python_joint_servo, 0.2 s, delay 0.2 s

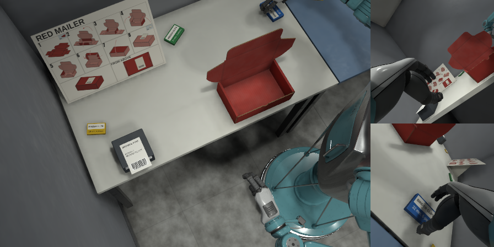R joints 31 46 1 62 75 -76 -83, 508 -505 824, 16 -11 -98, 57 82 0, 82, tips 15 -2 124, 21 95 126, 4 96 126. L joints -35 16 28 130 113 -45 -82, 335 259 930, 64 -45 -62, -51 36 -79, 40, tips 15 -19 124, 21 -74 125, 5 -74 125. Torso joints 301. Base. Camera 428 557 2122, 14 -31 -94, -91 -42 0
right.servo_j([0.539, 0.812, 0.023, 1.079, 1.316, -1.324, -1.447])
right.gripper.move(0.082)
right.move_thumb(0.015, -0.002, 0.124)
right.move_index(0.021, 0.095, 0.126)
right.move_middle(0.004, 0.096, 0.126)
left.servo_j([-0.607, 0.276, 0.489, 2.277, 1.977, -0.787, -1.435])
left.gripper.move(0.040)
left.move_thumb(0.015, -0.019, 0.124)
left.move_index(0.021, -0.074, 0.125)
left.move_middle(0.005, -0.074, 0.125)
torso.move(0.301)
base.move(0.000, 0.000, 0.000)

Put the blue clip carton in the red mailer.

right.servo_j([0.590, 0.776, -0.006, 0.953, 1.309, -1.301, -1.553])
right.gripper.move(0.067)
right.move_thumb(0.015, 0.007, 0.124)
right.move_index(0.021, 0.089, 0.126)
right.move_middle(0.004, 0.087, 0.126)
